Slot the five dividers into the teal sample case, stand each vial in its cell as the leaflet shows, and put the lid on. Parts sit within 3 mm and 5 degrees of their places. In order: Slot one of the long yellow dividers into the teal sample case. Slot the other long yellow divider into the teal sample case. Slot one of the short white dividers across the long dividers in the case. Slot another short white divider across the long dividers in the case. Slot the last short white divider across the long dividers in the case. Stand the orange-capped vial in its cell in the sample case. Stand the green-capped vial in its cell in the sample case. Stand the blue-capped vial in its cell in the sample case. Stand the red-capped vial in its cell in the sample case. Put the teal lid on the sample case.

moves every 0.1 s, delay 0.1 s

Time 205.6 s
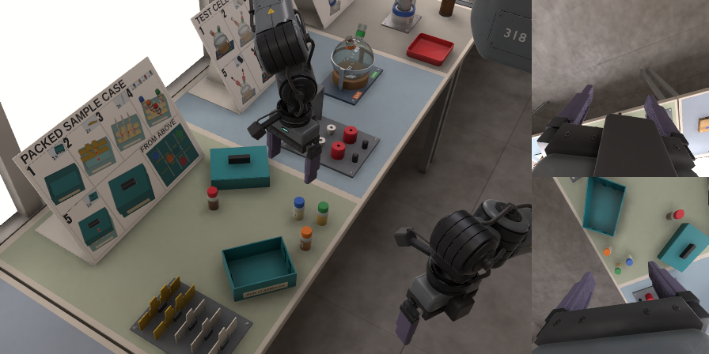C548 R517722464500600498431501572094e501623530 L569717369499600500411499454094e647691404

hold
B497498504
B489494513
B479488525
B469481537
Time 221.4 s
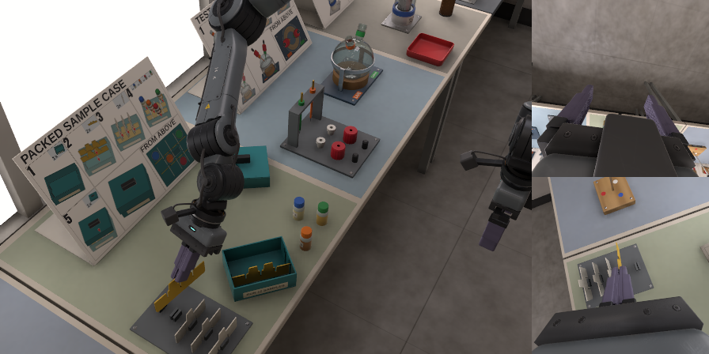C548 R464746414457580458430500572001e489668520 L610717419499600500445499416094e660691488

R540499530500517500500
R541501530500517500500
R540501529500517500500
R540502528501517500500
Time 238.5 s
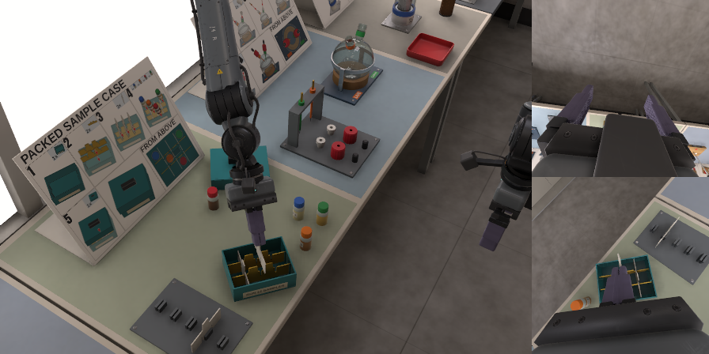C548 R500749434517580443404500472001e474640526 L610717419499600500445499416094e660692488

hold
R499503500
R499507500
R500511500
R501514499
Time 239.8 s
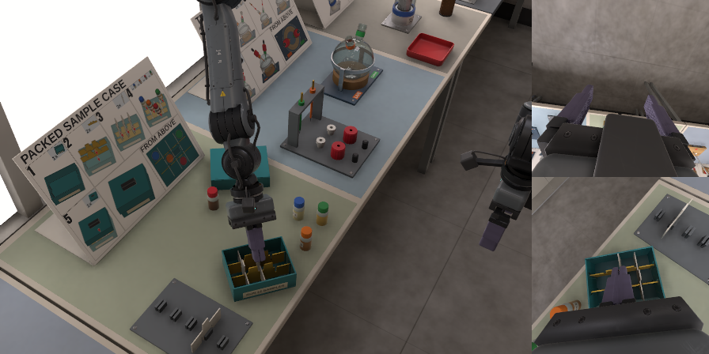C548 R500764433517580443404500472001e480654525 L610717419499600500445499416094e660692488

R499504500
hold
hold
R500501500500500500512
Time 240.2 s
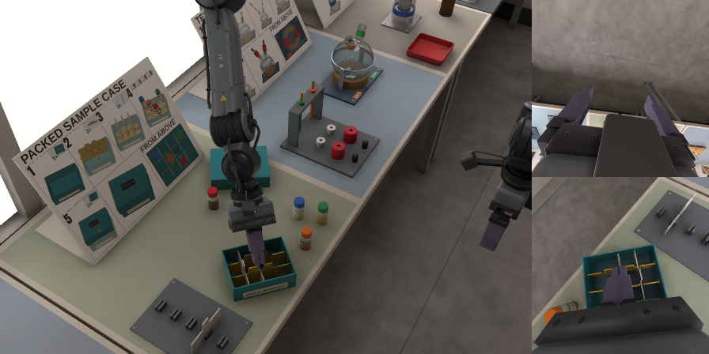C548 R500765433517580443404500472001e480654525 L610717419499600500445499416094e660692488

hold
hold
hold
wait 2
R500498500500500500515
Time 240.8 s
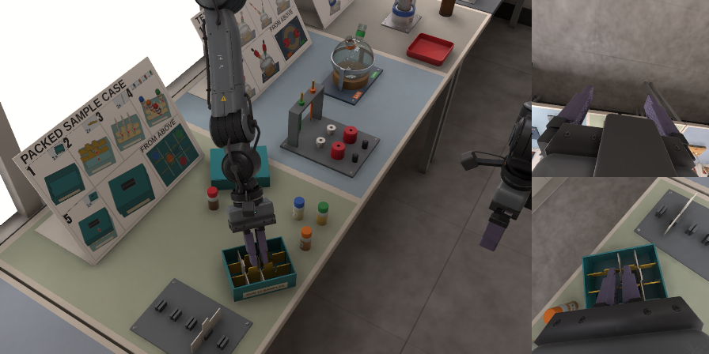C548 R500766433517580443404500472013e480655525 L610717419499600500445499416094e660692488

R500490500
R499481499500501500500
R495475494500506500500
R491473489500512500500
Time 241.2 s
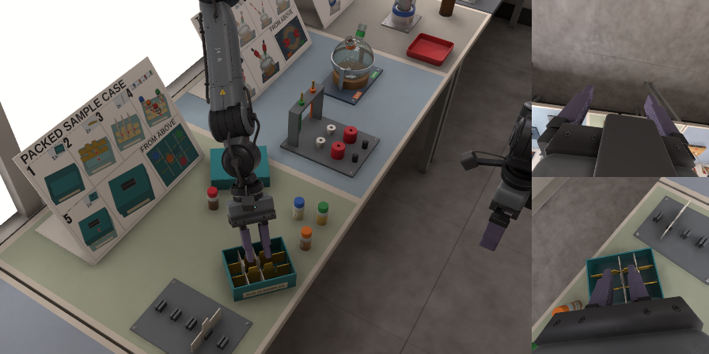C548 R499758432514580442403500476028e477649526 L610717419499600500445499416094e660692488

R487480482500516500500e499497500
R483489477500517500500
R482496475500517500500
R481498473500517500500
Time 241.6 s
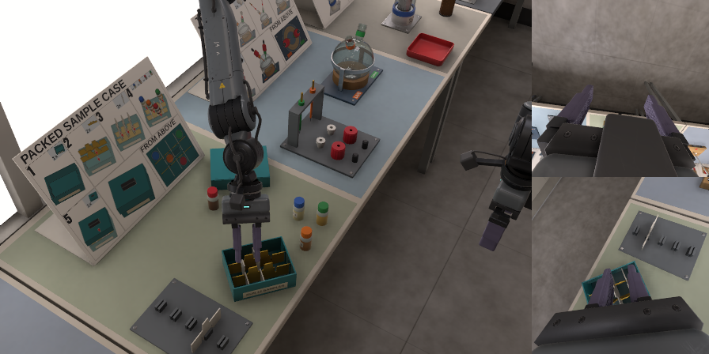C548 R492752423500580440400500501028e478651524 L610717419499600500445499416094e660691488

R481499473500517500500
R481500474500517500500
R481500475500517500500
R482501475500518501500
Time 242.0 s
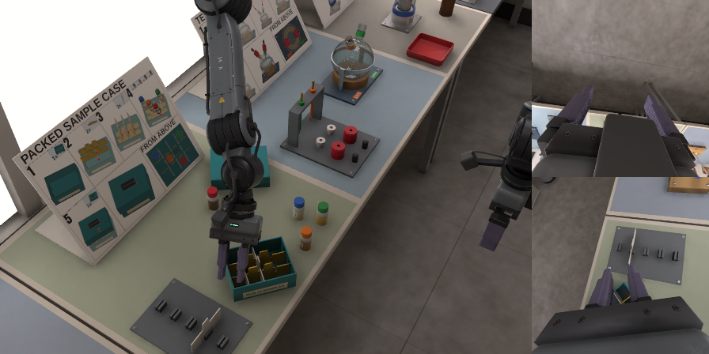C548 R483752412485580442404501527028e483659518 L610717419499600500445499416094e660691488

R482504476500517501500
R484507477500516500500
R486509481500514500500
R489509486500510500500
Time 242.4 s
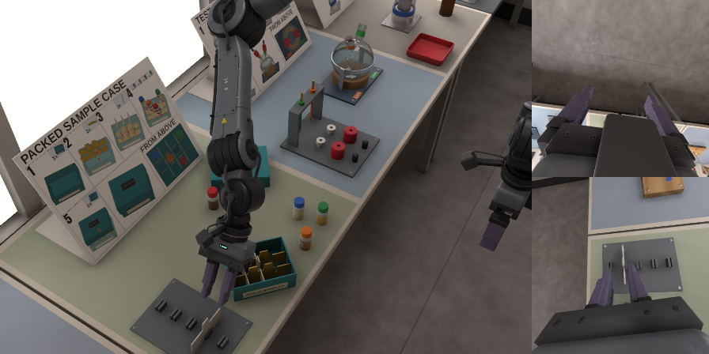C548 R476755402471580448413500549028e490667509 L610717419499600500445499416094e660691488

R493507492500506500500
R496504495
hold
hold
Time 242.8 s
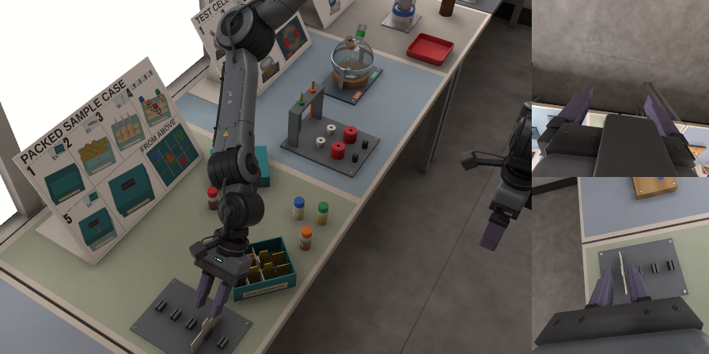C548 R474757399468580450416500554028e493669505 L610717419499600500445499416094e660691488

hold
R498505498
R497510495
R497514494
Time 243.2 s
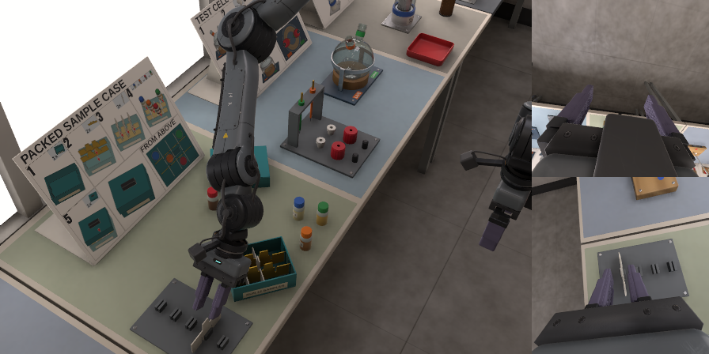C548 R473759398468580450416500554028e495670503 L610717419499600500445499416094e660691488

R497516494500500501472
R497513496
R499509497
hold
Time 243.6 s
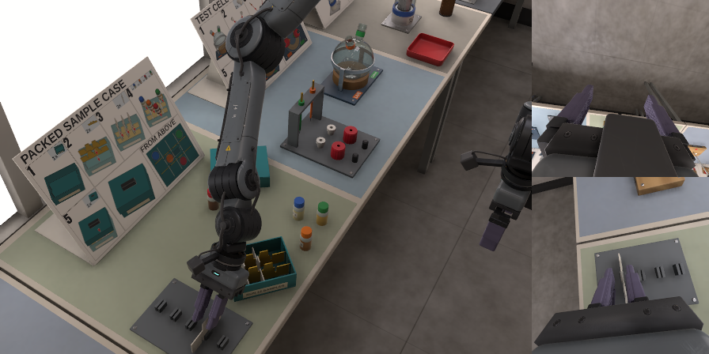C548 R472765396468580450415500553008e499672499 L610717419499600500445499416094e660691488

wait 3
R500500500
hold
hold
R500492500
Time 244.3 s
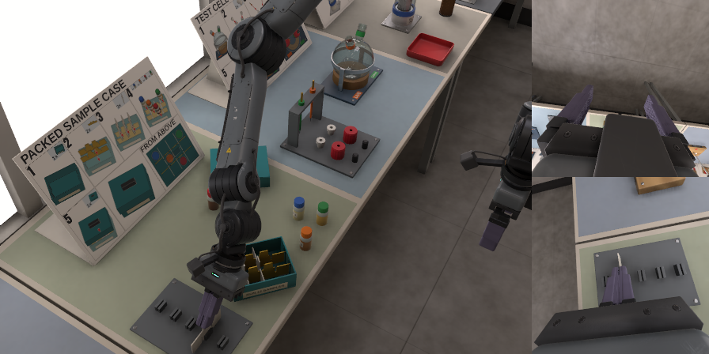C548 R472765396468580450416500554001e499672499 L610717419499600500445499416094e660691488

R500483500
R500472499500497499500
R502466500500492499500
R506465506500488500500
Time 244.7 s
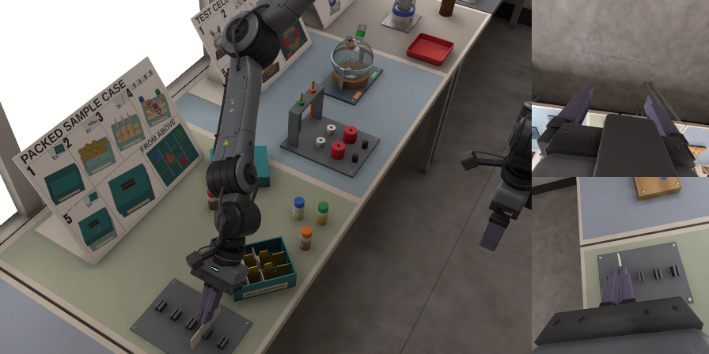C548 R473756396470580449414500551001e492667503 L610717419499600500445499416094e660691488

R513470514500485500500
R521481523500483500500e479481528
R526491528500483500500
R528498531500483500500
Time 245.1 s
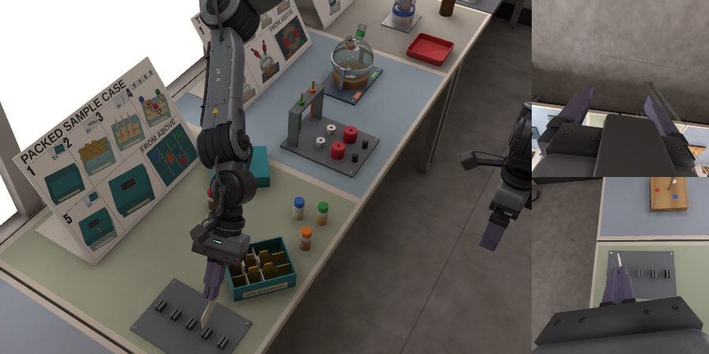C548 R479745403482580443405500530001e483658515 L610717419499600500445499416094e660692488

R528500532500483499500
R528500532500483499500
R528500532500483500500
R528500531500483500500
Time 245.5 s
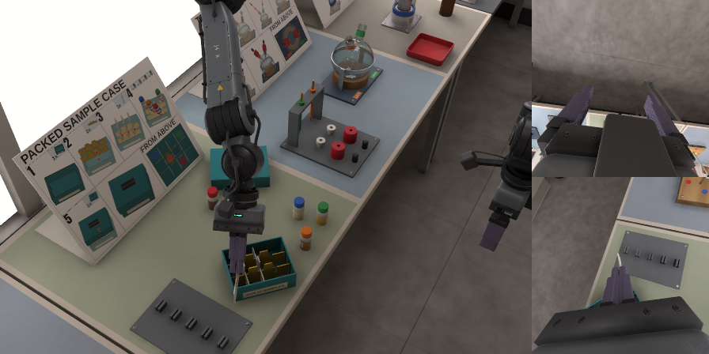C548 R492745418497580440400500504001e477648523 L610717419499600500445499416094e660691488

R527501531500483500500
R525503529500485500500
R522504526500487499500
R517507520500490499500
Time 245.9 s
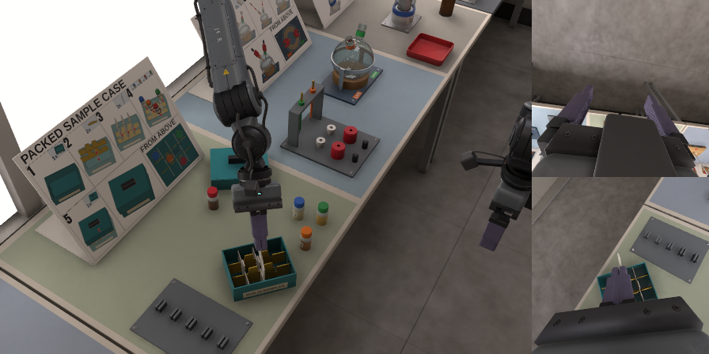C548 R503745431511580441402500481001e474641527 L610717419499600500445499416094e660691488

R511509514500493500500
R507507507
R503504503
hold
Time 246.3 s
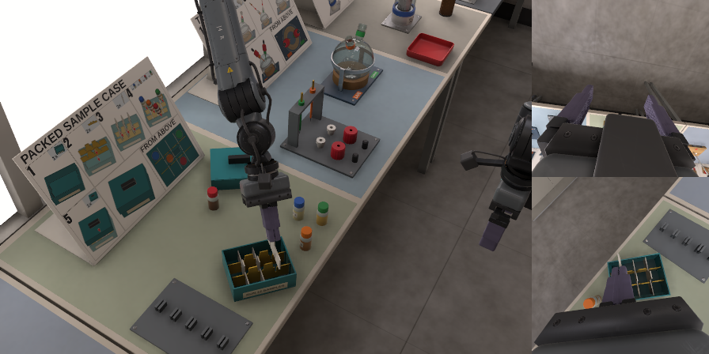C548 R508748436516580442404500472001e474641528 L610717419499600500445499416094e660691488

hold
R500500500
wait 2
R500503500
R500507499
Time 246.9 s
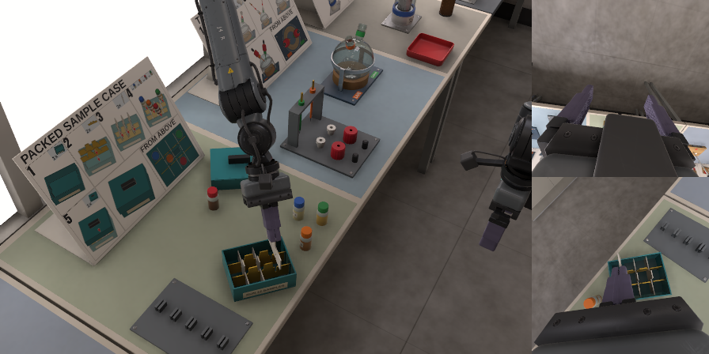C548 R508749436516580443404500472001e475642528 L610717419499600500445499416094e660691488

R500511499
R500514500
R500515500
R500515500
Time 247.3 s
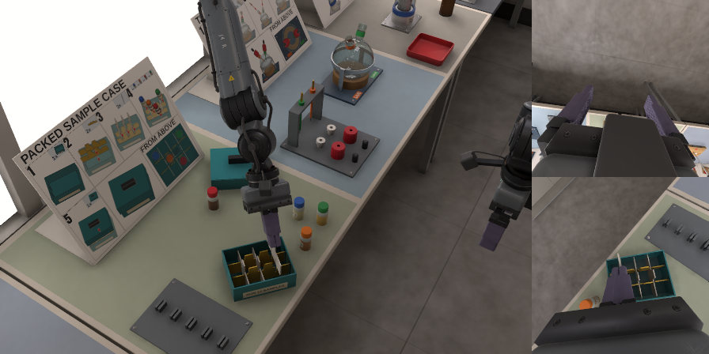C548 R508755436516580443404500472001e477647528 L610717419499600500445499416094e660691488

R500515500
R500516500
R500516500
R500515500
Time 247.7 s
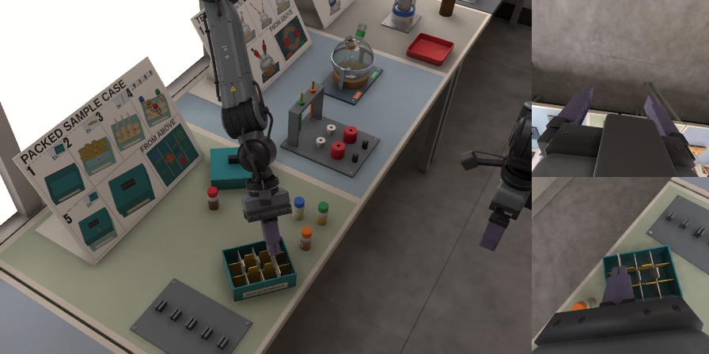C548 R508762436517580443404500472001e479653528 L610717419499600500445499416094e660691488

R500512500
R500508500
hold
R499501500
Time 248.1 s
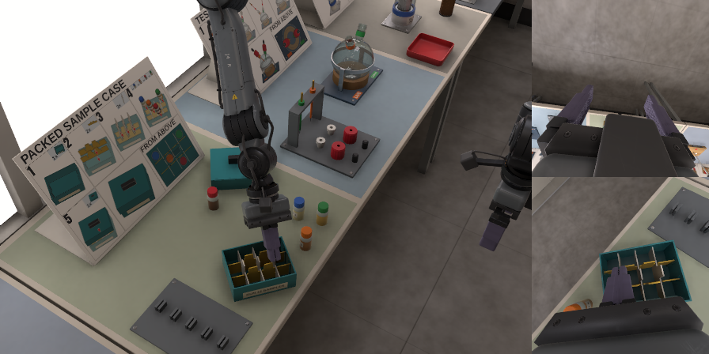C548 R508765436517580442404500472001e481656528 L610717419499600500445499416094e660691488

R500501500
hold
R500501500500500500512
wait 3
R500498500500500500533
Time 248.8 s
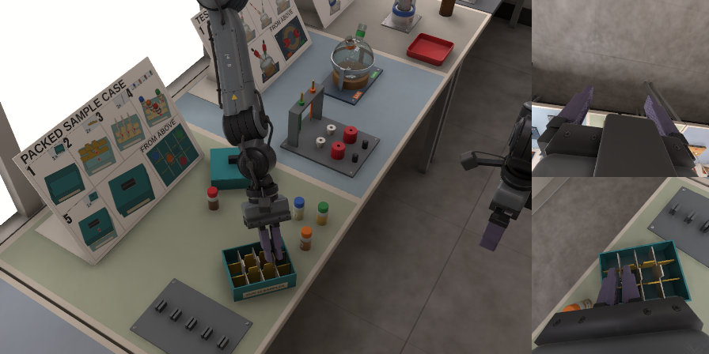C548 R508766436517580443404500472013e481656528 L610717419499600500445499416094e660692488

R500488500
R501478501500502500500
R506474507501508500500
R514475515502515500500
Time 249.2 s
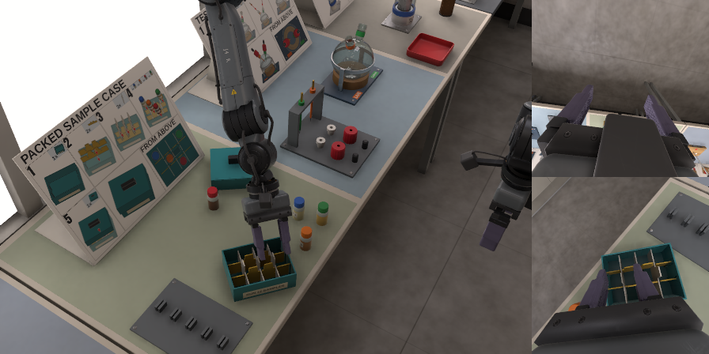C548 R508759436515580442403500475046e478650529 L610717419499600500445499416094e660691488

R521485522502518500500
R524495525502519500500
R526502526503519500500
R525505526503518500500
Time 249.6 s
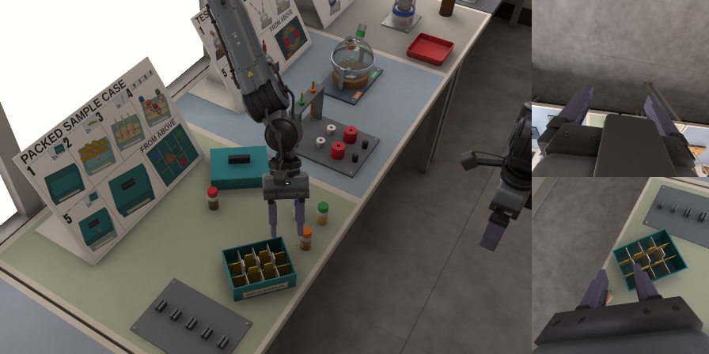C548 R517754446499582443400500502046e478650533 L610717419499600500445499416094e660691488

R520507521502515500500
R515508516501512500500
R509507509501507500500
R505505505
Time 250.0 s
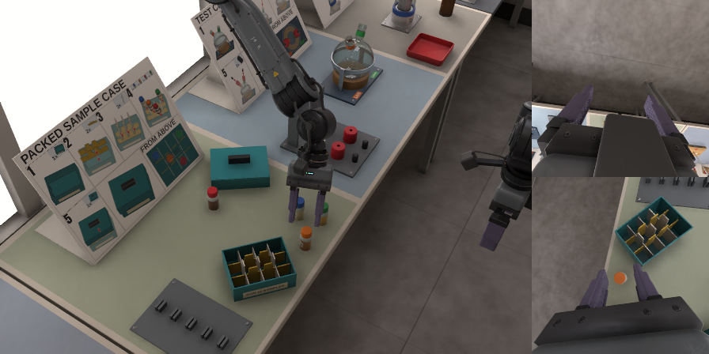C548 R526757455488584447403500523046e482658537 L610717419499600500445499416094e660691488

hold
R500500501
hold
hold
R499507496
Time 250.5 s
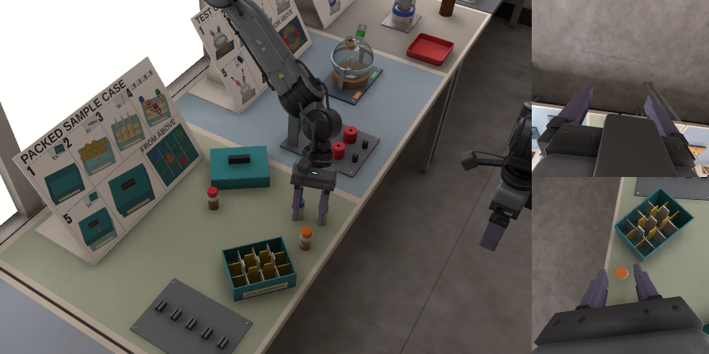C548 R526757455487584448403500524046e482658537 L610717419499600500445499416094e660691488

R498513492499500501470
R499515492
R499513494500500500500
R499508496
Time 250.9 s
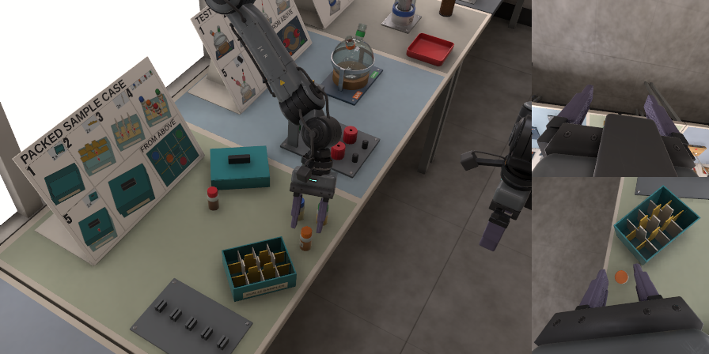C548 R526763453487584447403500524038e486663536 L610717419499600500445499416094e660691488

hold
hold
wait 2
R500501501500500500490
hold
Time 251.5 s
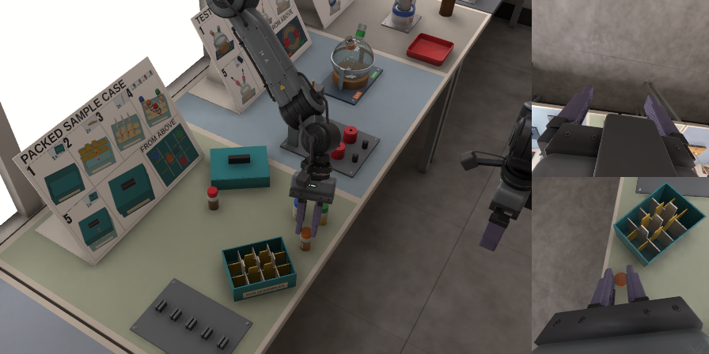C548 R526764452487584447403500524024e486664536 L610717419499600500445499416094e660691488

hold
R500492500
R500482500500501500500
R499469500500503500500
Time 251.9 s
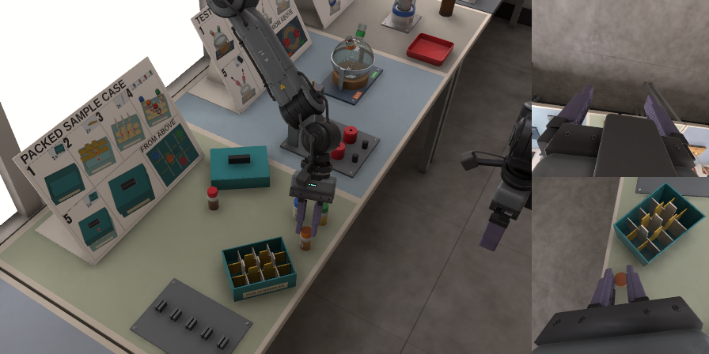C548 R526761452487584447403500524023e484661536 L610717419499600500445499416094e660691488

R497461499500506500500
R486461492500507500500
R474467483500507500500e487475493
R464480476500508500500e492484492
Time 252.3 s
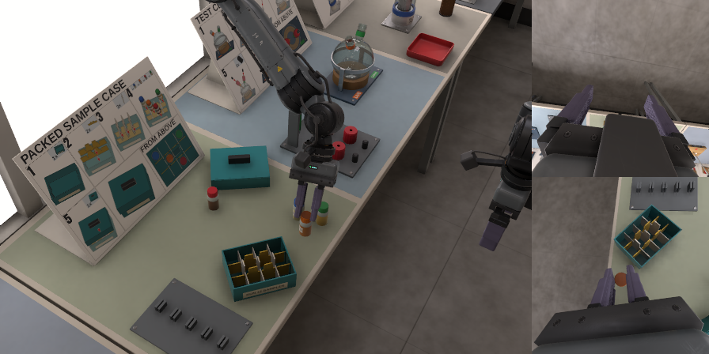C548 R522746450482584448405500532023e478650534 L610717419499600500445499416094e660692488

R459493472500508500500e497495493
R457500471500508500500
R459502473500507500500
R466505477500506500500
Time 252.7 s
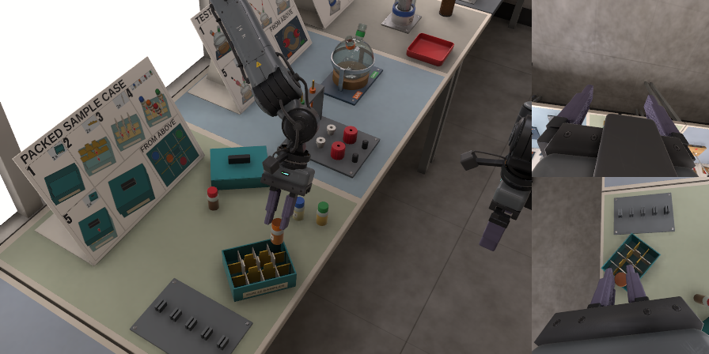C548 R504743438476584451410500543023e478650531 L610717419499600500445499416094e660692488

R475509484500505500500
R486508491
R494505496
hold
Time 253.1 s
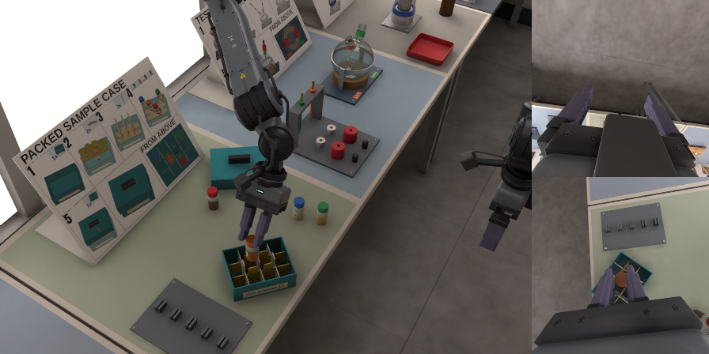C548 R494746432474584452412500548023e479654529 L610717419499600500445499416094e660691488

hold
R500500500
hold
R500501500
R500503500
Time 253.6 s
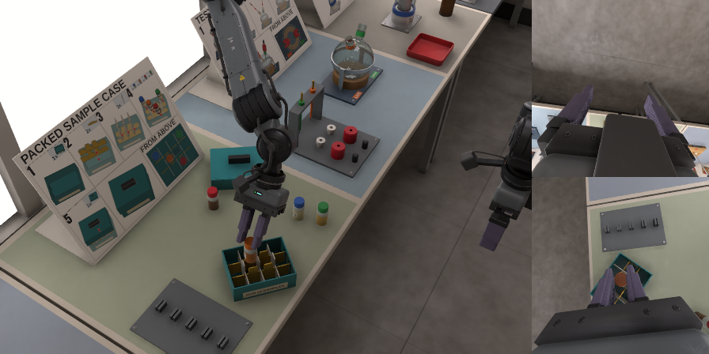C548 R494746432473584452412500548023e480654529 L610717419499600500445499416094e660691488

R500506500
R500511500
R500514500
R501515500
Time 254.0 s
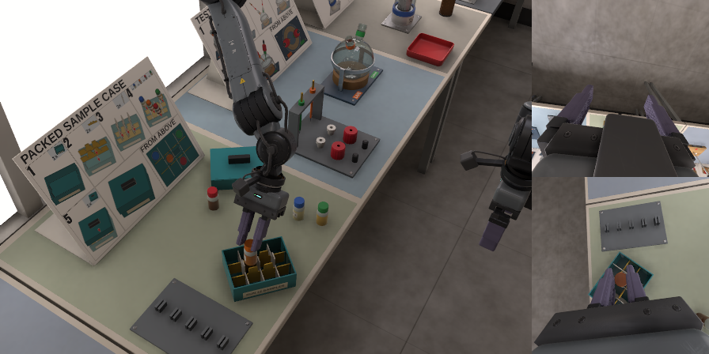C548 R494750432473584452412500548023e481657529 L610717419499600500445499416094e660692488

R500515500
R500516501
R500515501
R500515500
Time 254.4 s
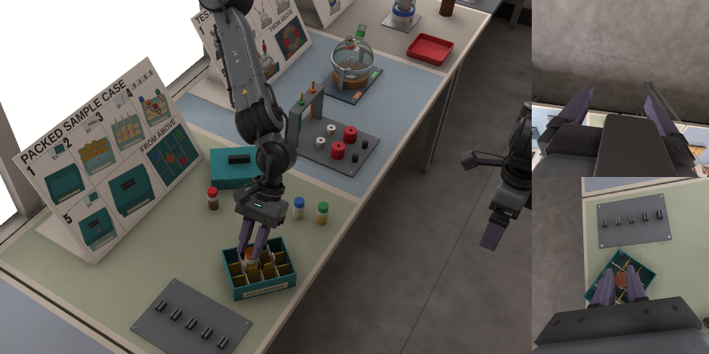C548 R494757432473584452412500548023e483661528 L610717419499600500445499416094e660691488

R500515499
R500512500
R500508501
R500504500
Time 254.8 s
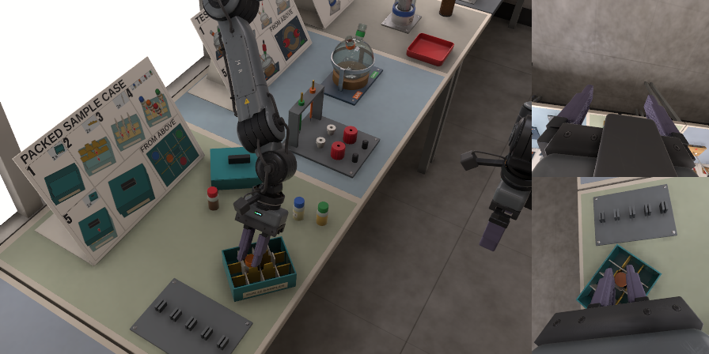C548 R494762432474584452412500548023e486664528 L610717419499600500445499416094e660691488

R500501500
hold
hold
R500501500500500500510
R500501500500500500508
